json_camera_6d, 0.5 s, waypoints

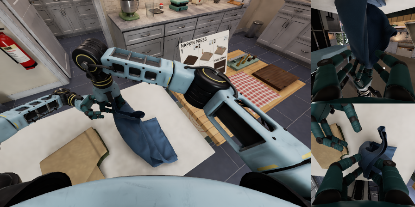R -177 16 439, -8 61 78, 85 -36 37, 1, tips 19 -10 128, 19 7 129, -19 8 129, -19 -7 129. L -246 24 495, 96 26 -10, 27 -80 54, 52, tips 19 34 131, 19 -34 131, -19 -34 131, -19 34 131. Base. Head 0 54. Camera 621, 0 -58 -81
{"right": {"position": [-0.177, 0.016, 0.439], "rotation": [-0.514, -0.700, 0.496, 0.854, -0.364, 0.371], "gripper": 0.001, "thumb": [0.019, -0.010, 0.128], "index": [0.019, 0.007, 0.129], "middle": [-0.019, 0.008, 0.129], "ring": [-0.019, -0.007, 0.129]}, "left": {"position": [-0.246, 0.024, 0.495], "rotation": [-0.058, 0.546, 0.836, 0.270, -0.798, 0.540], "gripper": 0.052, "thumb": [0.019, 0.034, 0.131], "index": [0.019, -0.034, 0.131], "middle": [-0.019, -0.034, 0.131], "ring": [-0.019, 0.034, 0.131]}, "base": [0.000, 0.000, 0.000], "head": [0.000, 0.949]}

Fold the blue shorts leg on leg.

{"right": {"position": [-0.177, 0.015, 0.438], "rotation": [-0.514, -0.700, 0.495, 0.854, -0.365, 0.370], "gripper": 0.000, "thumb": [0.019, 0.010, 0.117], "index": [0.019, -0.023, 0.108], "middle": [-0.019, -0.022, 0.108], "ring": [-0.019, 0.023, 0.107]}, "left": {"position": [-0.236, 0.026, 0.495], "rotation": [-0.005, 0.581, 0.814, 0.249, -0.788, 0.563], "gripper": 0.052, "thumb": [0.019, 0.034, 0.131], "index": [0.019, -0.034, 0.131], "middle": [-0.019, -0.034, 0.131], "ring": [-0.019, 0.034, 0.131]}, "base": [0.000, 0.000, 0.000], "head": [-0.002, 0.948]}
